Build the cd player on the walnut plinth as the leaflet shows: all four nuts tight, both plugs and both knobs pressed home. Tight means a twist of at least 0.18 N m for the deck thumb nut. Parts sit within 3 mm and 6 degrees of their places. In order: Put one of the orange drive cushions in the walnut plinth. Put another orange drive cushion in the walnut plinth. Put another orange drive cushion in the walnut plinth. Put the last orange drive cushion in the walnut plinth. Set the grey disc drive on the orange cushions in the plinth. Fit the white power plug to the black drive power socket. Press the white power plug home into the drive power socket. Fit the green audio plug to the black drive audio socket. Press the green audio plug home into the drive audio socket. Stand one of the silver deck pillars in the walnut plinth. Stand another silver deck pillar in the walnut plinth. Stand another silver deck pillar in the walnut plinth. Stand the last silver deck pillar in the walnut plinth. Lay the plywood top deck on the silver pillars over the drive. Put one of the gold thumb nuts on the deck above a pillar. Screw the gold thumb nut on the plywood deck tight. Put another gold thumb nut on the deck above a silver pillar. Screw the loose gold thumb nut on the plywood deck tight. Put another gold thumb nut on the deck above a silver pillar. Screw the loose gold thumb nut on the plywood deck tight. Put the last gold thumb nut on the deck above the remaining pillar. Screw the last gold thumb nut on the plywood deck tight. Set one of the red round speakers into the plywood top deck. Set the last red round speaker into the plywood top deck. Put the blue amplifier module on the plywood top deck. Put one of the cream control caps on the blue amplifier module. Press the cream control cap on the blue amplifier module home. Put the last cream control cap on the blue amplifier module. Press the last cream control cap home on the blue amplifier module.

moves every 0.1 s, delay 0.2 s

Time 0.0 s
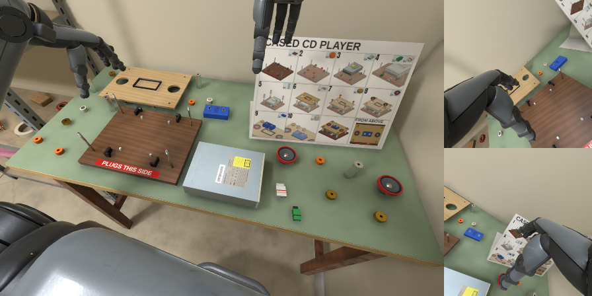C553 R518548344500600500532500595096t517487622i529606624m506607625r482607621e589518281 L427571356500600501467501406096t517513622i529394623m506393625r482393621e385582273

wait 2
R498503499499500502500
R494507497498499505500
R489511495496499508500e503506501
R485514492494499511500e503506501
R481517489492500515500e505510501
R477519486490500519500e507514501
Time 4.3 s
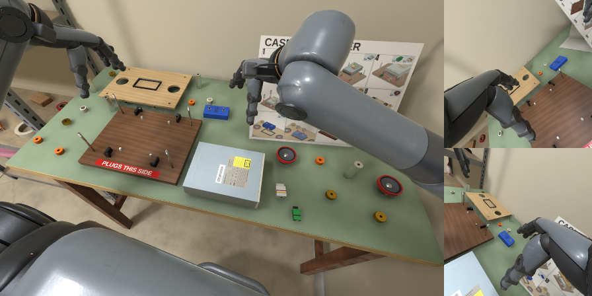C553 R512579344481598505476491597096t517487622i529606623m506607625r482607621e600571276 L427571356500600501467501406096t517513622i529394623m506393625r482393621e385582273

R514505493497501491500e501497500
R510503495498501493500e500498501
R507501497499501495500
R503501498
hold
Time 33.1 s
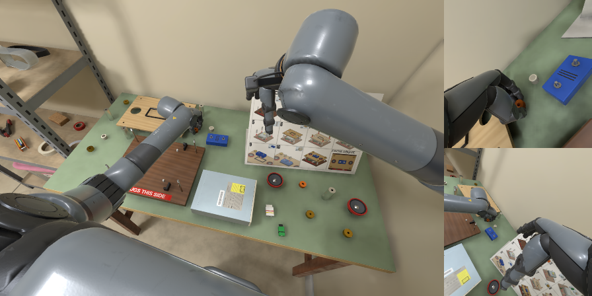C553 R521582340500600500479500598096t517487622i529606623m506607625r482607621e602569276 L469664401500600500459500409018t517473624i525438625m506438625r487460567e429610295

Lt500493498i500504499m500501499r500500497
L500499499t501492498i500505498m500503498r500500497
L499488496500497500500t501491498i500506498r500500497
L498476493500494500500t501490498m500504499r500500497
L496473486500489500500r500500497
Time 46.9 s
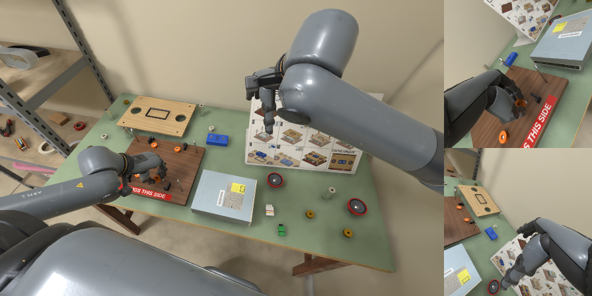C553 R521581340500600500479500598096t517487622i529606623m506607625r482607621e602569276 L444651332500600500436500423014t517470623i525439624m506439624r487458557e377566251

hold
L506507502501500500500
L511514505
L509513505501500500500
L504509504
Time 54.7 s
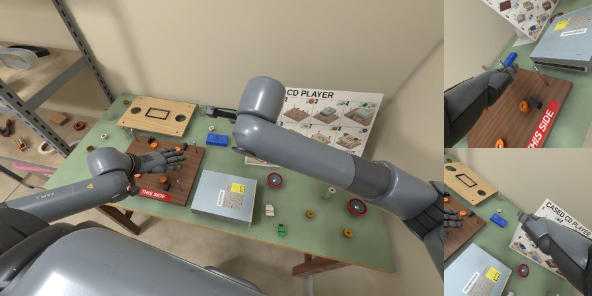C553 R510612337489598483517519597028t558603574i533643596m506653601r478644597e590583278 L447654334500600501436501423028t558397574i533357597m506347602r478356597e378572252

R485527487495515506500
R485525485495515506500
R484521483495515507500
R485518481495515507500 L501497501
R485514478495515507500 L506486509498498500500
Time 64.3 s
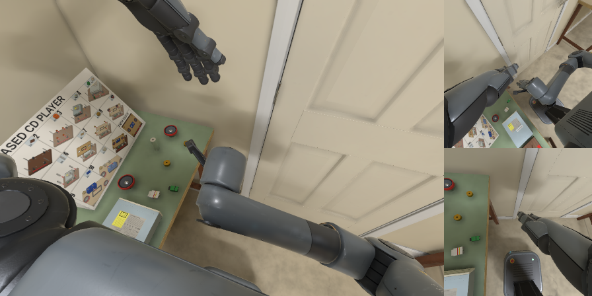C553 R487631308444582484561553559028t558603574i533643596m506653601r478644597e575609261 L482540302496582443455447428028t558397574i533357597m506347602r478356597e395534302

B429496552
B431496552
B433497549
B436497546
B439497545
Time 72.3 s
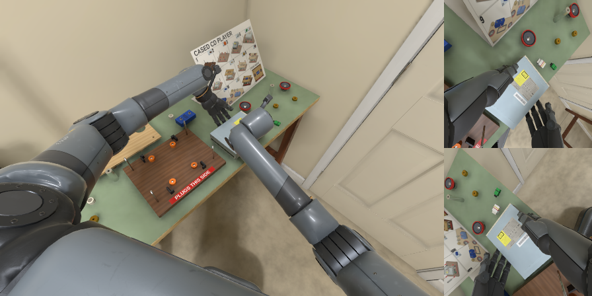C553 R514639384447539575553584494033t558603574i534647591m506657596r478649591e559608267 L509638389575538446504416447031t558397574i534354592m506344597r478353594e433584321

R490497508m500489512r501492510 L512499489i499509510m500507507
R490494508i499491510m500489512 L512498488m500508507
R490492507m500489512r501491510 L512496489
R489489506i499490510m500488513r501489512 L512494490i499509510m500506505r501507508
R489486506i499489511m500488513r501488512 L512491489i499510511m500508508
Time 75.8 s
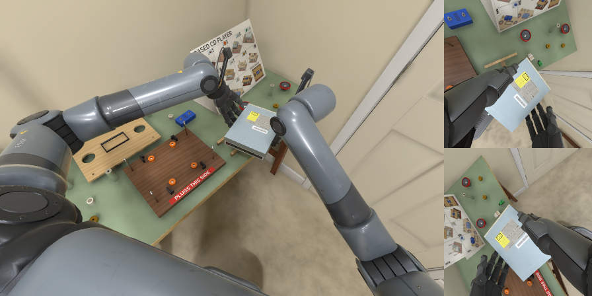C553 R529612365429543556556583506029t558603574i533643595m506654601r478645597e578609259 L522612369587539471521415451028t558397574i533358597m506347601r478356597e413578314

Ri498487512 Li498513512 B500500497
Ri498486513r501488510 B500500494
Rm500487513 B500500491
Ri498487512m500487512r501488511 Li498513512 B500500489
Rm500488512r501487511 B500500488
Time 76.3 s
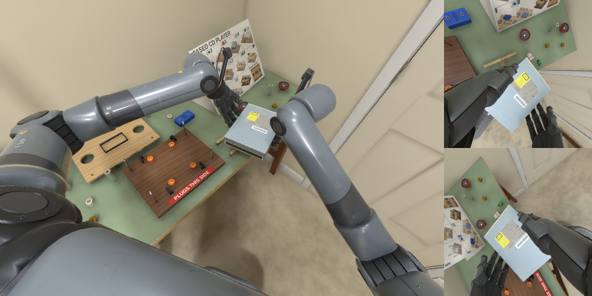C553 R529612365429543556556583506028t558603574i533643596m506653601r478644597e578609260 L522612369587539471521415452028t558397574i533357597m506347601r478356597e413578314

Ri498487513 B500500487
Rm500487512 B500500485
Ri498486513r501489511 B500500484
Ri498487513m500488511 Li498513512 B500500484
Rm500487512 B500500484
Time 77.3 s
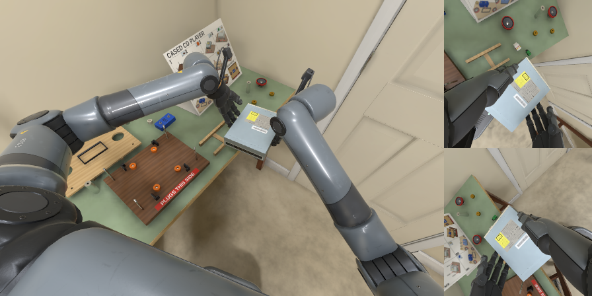C553 R529612365430543556556583506028t558603574i533642597m506652602r478644598e578609260 L522612369587539471521415452028t558397574i533357596m506347601r478356597e412578314

Rm500488511 B500500486
Ri498488511r501491509 B500500487
Li498513513 B500500488
Lm500512512 B500500490
Rm500488512r501491508 Li498512512 B500500492
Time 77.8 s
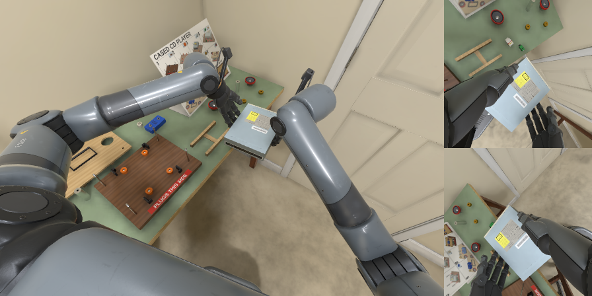C553 R529612365429543556556583506028t558603574i533642597m506653601r478644598e578609260 L522612369587539471521415451028t558397574i533357596m506346601r478355597e412578314

Lr501512511 B500500494
Li498512511
Rr501491509 Lm500511511 B500500498
Rr501490510 L515496489
Ri498487513 Li498513512 B500500497
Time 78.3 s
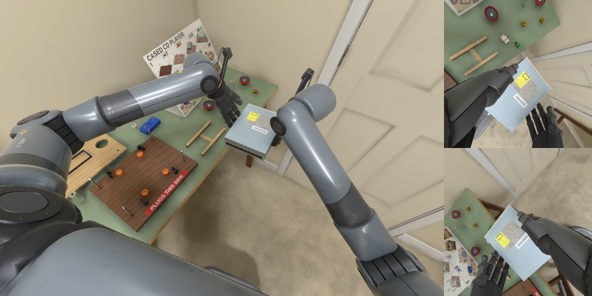C553 R529612365429543556556583506029t558603574i533643596m506653601r478644596e578609259 L522612369587539471521415452028t558397574i533357596m506347601r478356597e413578314

B500500495
Rm500487513 Lm500512511 B500500492
Rr501490511 Lm500512510 B500500490
Lm500512511 B500500488
Ri498486513m500486513 Lm500513511r501511511 B500500487
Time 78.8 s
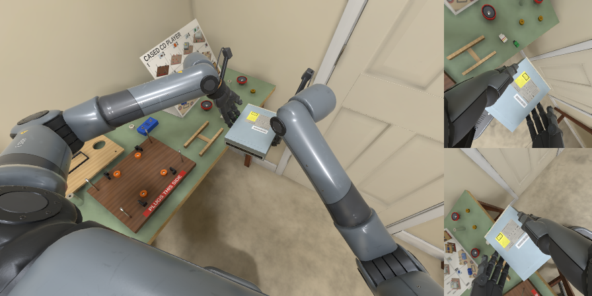C553 R529611365429543556556583507029t558603574i533643596m506654601r478644596e578609260 L522612369587539470521415452028t558397574i533357596m506347601r478356597e413578314

Rr501490510 Lm500512511 B500500486
Rr501491509 B500500484
Rr501491509 Lm500511511 B500500483
Rr501491509 B500500483
Rr501490509 B500500483
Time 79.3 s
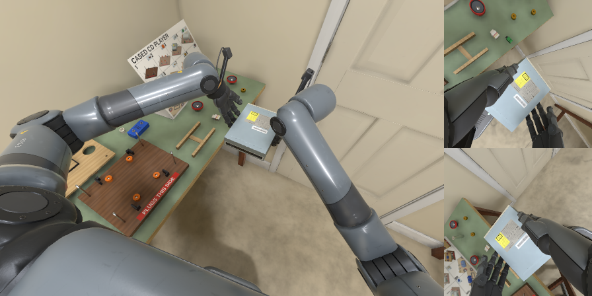C553 R529612365430543556556583506028t558603574i533643597m506653601r478644597e578609260 L522612369587539471521415452028t558397574i533357596m506347601r478356597e412578314

Rm500487513 Lm500512512 B500500483
B500500484
B500500484
Rr501490510 Lm500514513 B500500485
Rm500487512 B500500486
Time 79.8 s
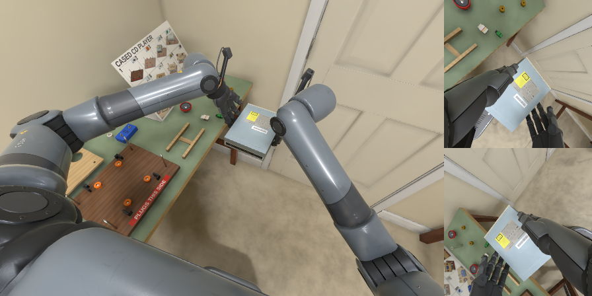C553 R529612365430543556556583507028t558603574i533643597m506653602r478644597e578609260 L522612369587539471521415452028t558397574i533357596m506347601r478356597e412578314

Lm500514514 B500500488
Lr501511511 B500500490
B500500492
B500500494
Rr501491510 B500500496
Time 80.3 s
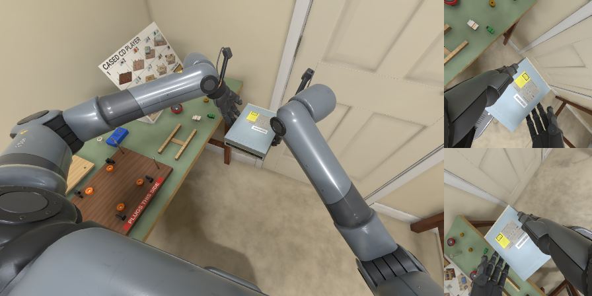C553 R529612365430543556556583507028t558603574i533643597m506653601r478644597e578609260 L522612369587539471521415452028t558397574i533357596m506347601r478356597e412578314

hold
B500500499
Lr501510510 B500500497
Rr501489510 Lm500514513 B500500495
B500500492
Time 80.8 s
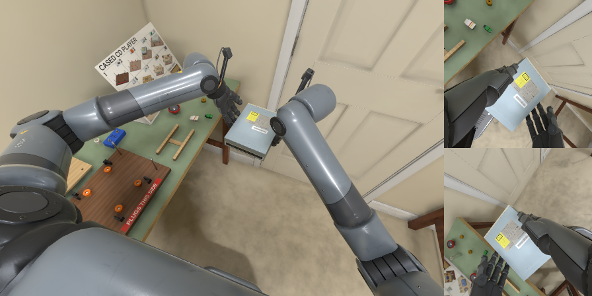C553 R529612365430543556556583506028t558603574i533643596m506653601r478644597e578609259 L522612369587539471521415452028t558397574i533357596m506347601r478356597e413578314

Rr501490510 B500500490
Rr501491509 B500500488
Li498512512 B500500487
B500500486
Ri498487512 B500500485
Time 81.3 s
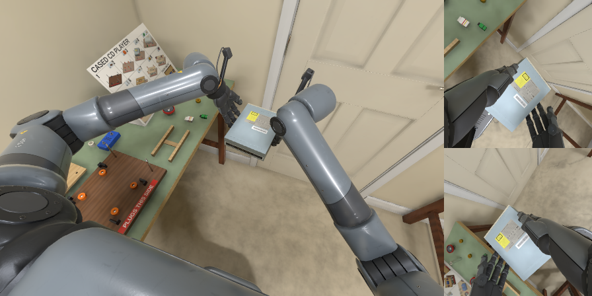C553 R529612365430543556556583506028t558603574i533643597m506653601r478644597e578609260 L522612369587539471521415452028t558397574i533357596m506347601r478356597e412578314

B500500484
B500500483
B500500483
Lr501510510 B500500483
B500500483
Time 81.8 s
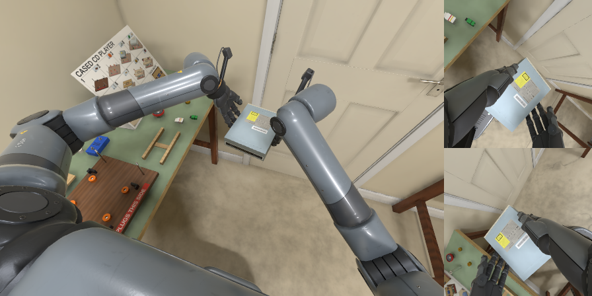C553 R529612365430543556556583506028t558603574i533643597m506653601r478644597e578609260 L522612369587539471521415452028t558397574i533357596m506347601r478356597e412578314

Rr501491508 Lr501510509 B500500484
B500500485
B500500486
Rr501490509 B500500488
Rr501491509 Lr501511510 B500500490
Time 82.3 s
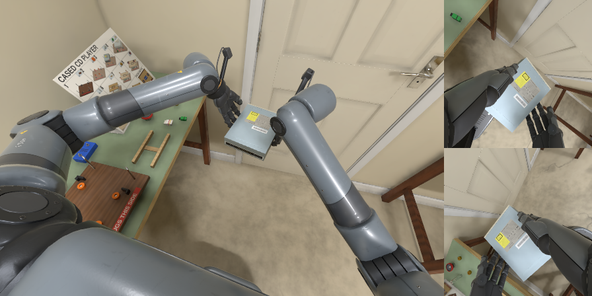C553 R529612365430543556556583506028t558603574i533643596m506653601r478644597e578609260 L522612369587539471521415452028t558397574i533357596m506347601r478356597e412578314

Ri498487512 B500500492
Rr501492509 B500500493
Lr501512511 B500500495
Rr501490510
Rr501490510 B500500494
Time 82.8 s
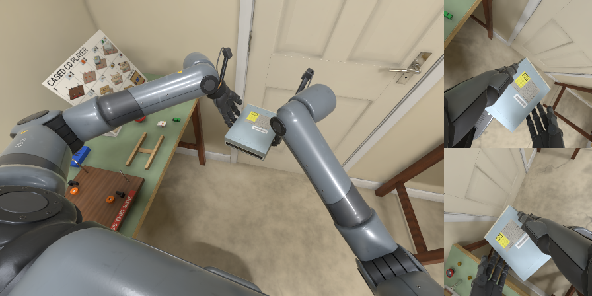C553 R529612365430543556556583506028t558603574i533643596m506653601r478644597e578609260 L522612369587539471521415452028t558397574i533357597m506347602r478357597e413578314

B500500486
B500500480
B500500486
B504500496
Ri498487513m500487513r501491509 Li498512511 B513500502
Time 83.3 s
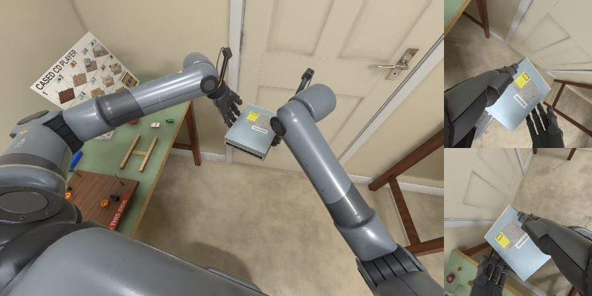C553 R529612365430543556556583506028t558603574i533643596m506653601r478644597e578609260 L522612369587539471521415452028t558397574i533357597m506347602r478357597e412578313

Lr501511512 B525500503
B535500502
Lr501510511 B544500502
Lm500513512r501509509 B552500501
Ri498487512 Lr501510510 B558500501
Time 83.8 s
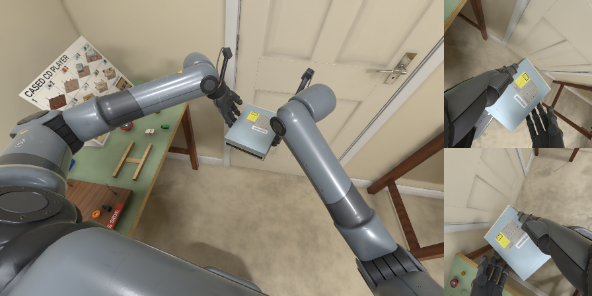C553 R529611365430543557556583507029t558603574i533643596m506653601r478644597e578609258 L522611369587539471521415451027t558397574i533358597m506347602r478356598e413578313

Lr501508509 B562500501
Lr501509509 B563500501
Lr501510510 B563500501
Li498512511r501510510 B561500501
Rr501490510 Lr501509509 B556500501
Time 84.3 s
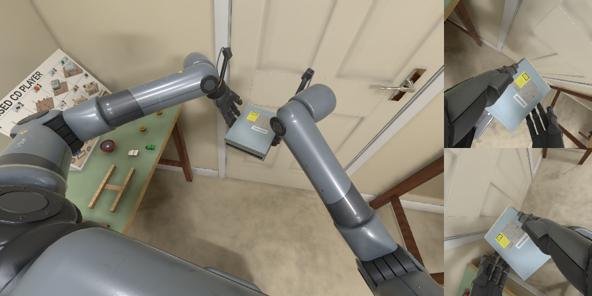C553 R529611365430543556556583507028t558603574i533643596m506653601r478644597e577609256 L522612369587539471521415452028t558397574i533357596m506347601r478356597e412578311

Rm500487512 B550500501
B542500500
Rm500486512 Li498512512r501509508 B532500500
B521500500
Lr501510509 B510500500
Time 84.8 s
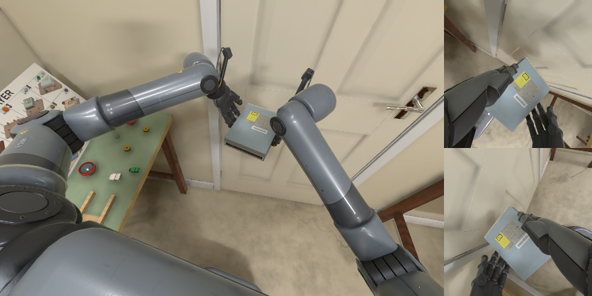C553 R529612364429543556556583506028t558603574i533643596m506653601r478644597e577609257 L522612368587539470521415452028t558397574i533357596m506347601r478356597e412578312

Rm500485513 B502500501
Rm500485514 Lm500514514r501511510 B500500503
Lr501511511 B500500505
Lr501510510 B500500508
B500500511
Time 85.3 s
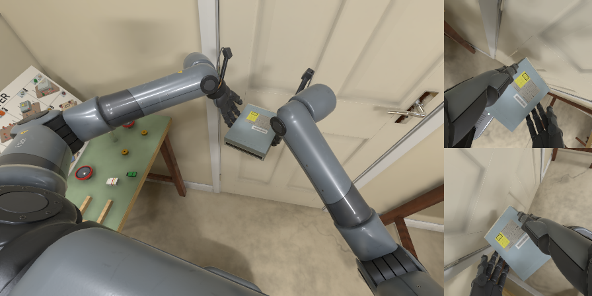C553 R529611365429543556556583507028t558603574i533643596m506652601r478644597e578609260 L522611369587539471521415451028t558397574i533357596m506347601r478356597e413578315

Rr501491509 Lr501511511 B500500514
B500500515
B500500516
Rm500485514 B500500516
B500500517
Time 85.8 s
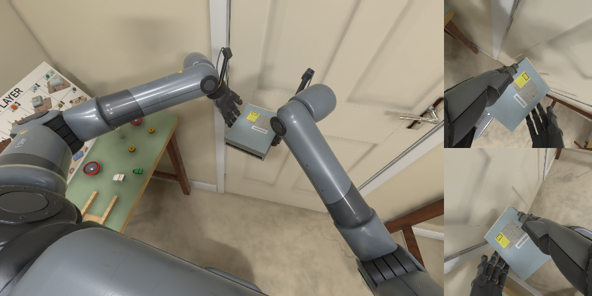C553 R529612365429543556556583506028t558603574i533643596m506653601r478644597e578609259 L522612369587539471521415452028t558397574i533357596m506347601r478356597e413578315

Li498513512 B500500517
B500500516
Rm500486514 B500500515
Li498513512 B500500513
B500500512
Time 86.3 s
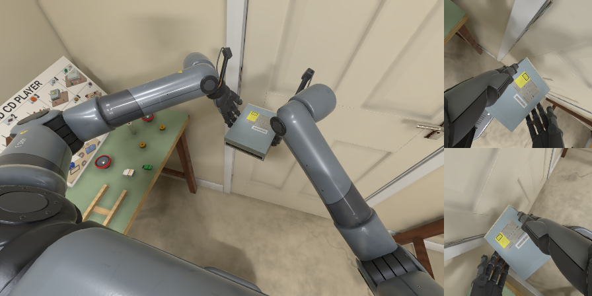C553 R529612365429543556556583506028t558603574i533643596m506653601r478644597e578609259 L522612369587539471521415452028t558397574i533357596m506347601r478356597e413578314

Ri498487513 B500500510
Li498512512 B500500508
Rm500486513 B500500505
Ri498488512
Lm500514513
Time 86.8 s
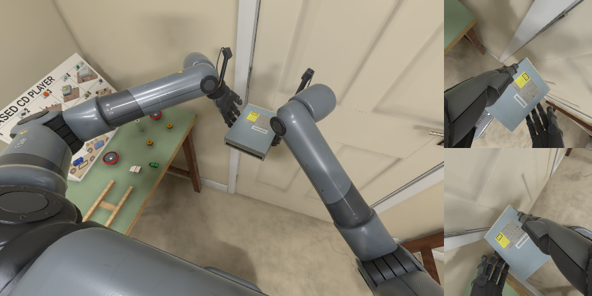C553 R529612365430543556556583506028t558603574i533643596m506653601r478644597e578609259 L522612369587539471521415452028t558397574i533357596m506347601r478356597e413578314

Ri498488511 B500500502
Rr501492509 B500500504
Lm499515513r501510510 B500500507
Ri498487512 B500500510
Rr501493508 B500500512
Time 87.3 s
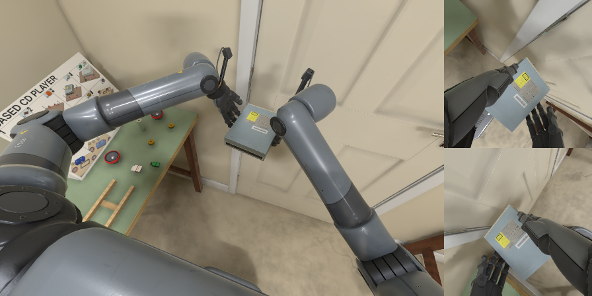C553 R529612365429543556556583506029t558603574i533643596m506653601r478645597e578609259 L522612369587539471521415452028t558397574i533357597m506347601r478356597e413578314

Rr501492508 Li498512511 B500500513
Rr501491509 B500500514
Rm500485514 Lm499515513 B500500515
Rr501493508 Lm499515514 B500500516
Rr501492508 Lm499514513 B500500517
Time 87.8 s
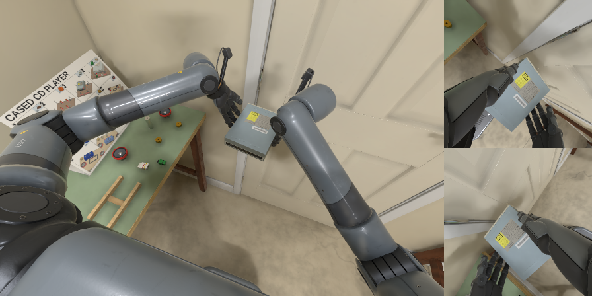C553 R529612365429543556556583506029t558603574i533643596m506653601r478645597e578609259 L522612369587539471521415451027t558397574i533358597m506348601r478356597e413578315

Ri498486513r501493507 B500500517
Rr501492508 Lm499515514 B500500517
Li498511511r501509510 B500500517
Rr501491508 B500500516
B500500516
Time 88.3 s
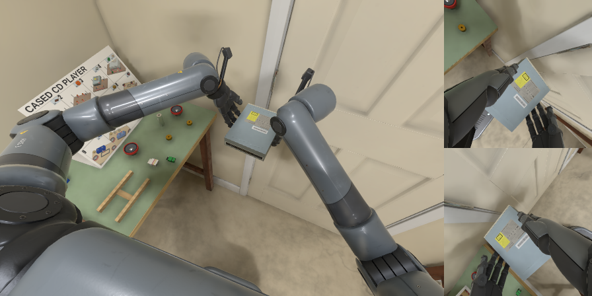C553 R529612365430543556556583506028t558603574i533643596m506653601r478644597e578609259 L522612369587539471521415451027t558397574i533358597m506347601r478356597e413578315

Lr501509509 B500500515
Rr501491509 B500500514
Rr501490509 B500500512
Rr501490510 B500500510
B500500508
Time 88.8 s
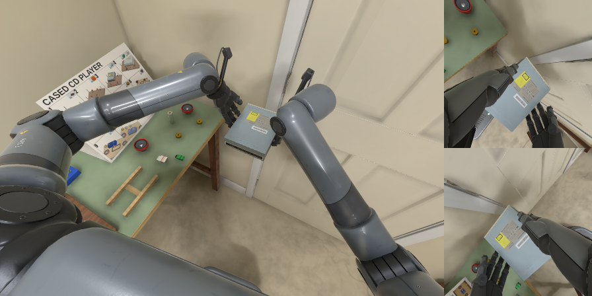C553 R529611365429543556556583506028t558603574i533643596m506653601r478644597e578609259 L522612369587539471521415452028t558397574i533357596m506347601r478355597e413578314

B500500507
Li498512511m499516515 B500500505
hold
Ri498487513 Lr501509509
Li498512511 B500500501
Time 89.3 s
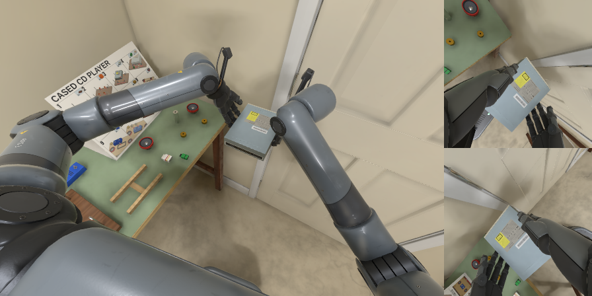C553 R529612365429543556556583506028t558603574i533643596m506653602r478644597e578609259 L522612369587539471521415452028t558397574i533357596m506347601r478355597e413578314

B500500504
Li498512512m499516515r501509509 B500500507
Ri498488512 Li498513512m499516515 B500500509
Rm500485513r501490510 Lm499516515 B500500511
Li498513512m499516515 B500500512
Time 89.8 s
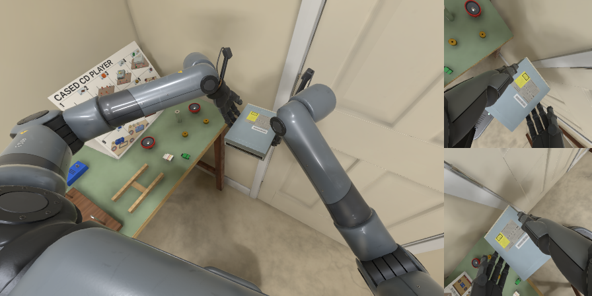C553 R529611365429543556556583507028t558603574i533643597m506653602r478644597e578609259 L522612369587539471521415452028t558397574i533357596m506347601r478356597e413578314

Ri498488511 Lm499516515r501509508 B500500514
B500500515
B500500516
Ri498487512m500485514r501491510 Lr501510509 B500500516
B500500517
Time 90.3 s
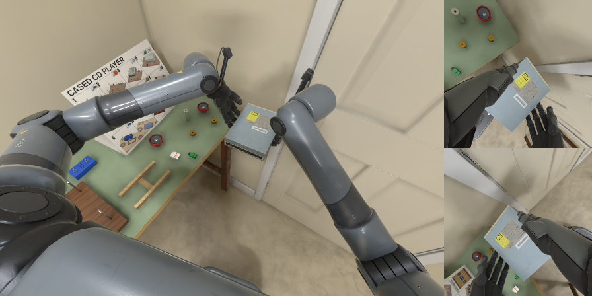C553 R529612365430543556556583506028t558603574i533643596m506652601r478644597e578609259 L522612369587539471521415452028t558397574i533358597m506347602r478356597e413578315

Lr501510510 B500500517
Li498512512m499515515 B500500517
Rr501490510 B500500517
Rm500486514 Lm499515514 B500500516
Rr502489510 Li498512512m499515515 B500500515
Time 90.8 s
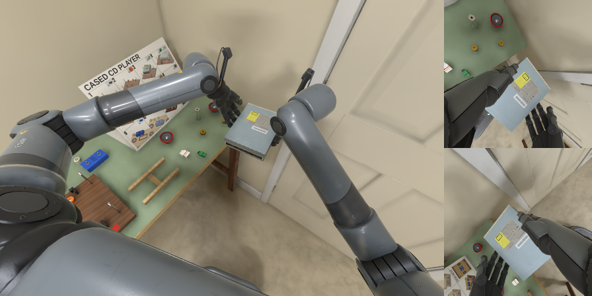C553 R529612365429543556556583506028t558603574i533643596m506653602r478644598e578609259 L522612369587539471521415451028t558397574i533357597m506347601r478356597e413578315

Lm499514514 B500500514
Rm500486513r501490509 Lm499515514 B500500513
Rr501491509 Li498511511m499515514 B500500511
Rr501492509 Lm499514513 B500500509
Ri498488512m500486512 Li498511510m499514512 B500500507
